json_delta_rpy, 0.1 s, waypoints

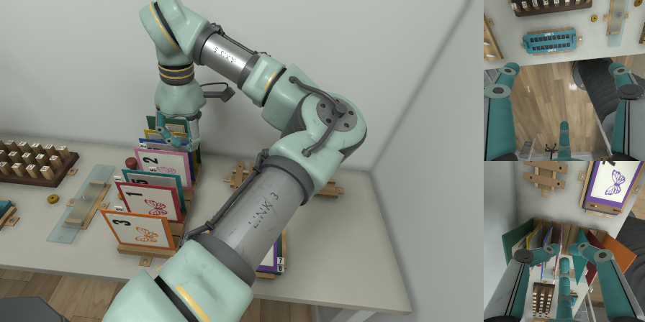R 461 -364 204, 0 0 -100, -73 69 0, 17, tips 0 -17 147, 14 8 146, -14 8 147. L 484 165 328, 0 0 -100, 0 -100 0, 142, tips 0 82 147, 71 -41 147, -71 -41 147. Base. Camera 13 -316 595, 65 -26 -71, -32 -94 5

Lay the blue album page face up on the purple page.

{"right": {"position": {"x": 46.9, "y": 31.5, "z": -2.3}, "rotation": {"roll": -0.2, "pitch": -0.3, "yaw": 16.7}, "index": {"index_x": 0.8, "index_y": 0.5, "index_z": 0.0}, "middle": {"middle_x": 0.9, "middle_y": -0.6, "middle_z": -0.7}}, "left": {"position": {"x": -0.8, "y": -0.6, "z": 0.5}, "rotation": {"roll": -0.1, "pitch": 0.0, "yaw": 0.0}}, "base": {"forward": 0.2, "left": 0.0, "turn_left": 0.0}}
